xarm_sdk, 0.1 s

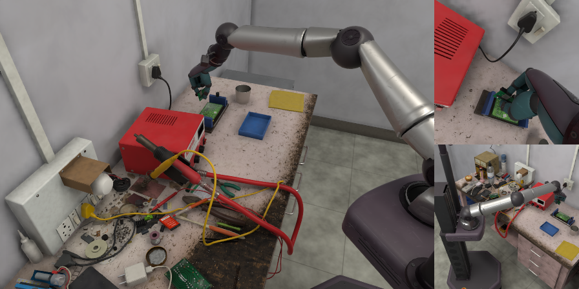R 742 264 142, -9 -7 -99, 79 60 -12, 0, tips 16 39 123, 17 53 124, 6 44 65, -10 42 57, -21 41 52. Camera -163 603 721, 71 -31 -64, -40 -91 -1
arm.set_servo_cartesian([741.9, 263.8, 142.4, -173.2, 0.1, 127.4])
arm.set_gripper_position(0)
arm.move_thumb(15.5, 39.4, 122.7)
arm.move_index(16.6, 53.1, 124.0)
arm.move_middle(6.4, 44.3, 64.6)
arm.move_ring(-10.1, 42.2, 57.4)
arm.move_little(-21.4, 41.4, 52.3)

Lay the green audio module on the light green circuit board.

arm.set_servo_cartesian([780.0, 227.7, 107.6, -172.7, 0.4, 122.2])
arm.move_thumb(15.6, 41.9, 121.8)
arm.move_index(16.6, 50.4, 123.0)
arm.move_middle(6.3, 44.3, 64.6)
arm.move_ring(-10.2, 42.5, 57.1)
arm.move_little(-20.9, 41.3, 52.3)
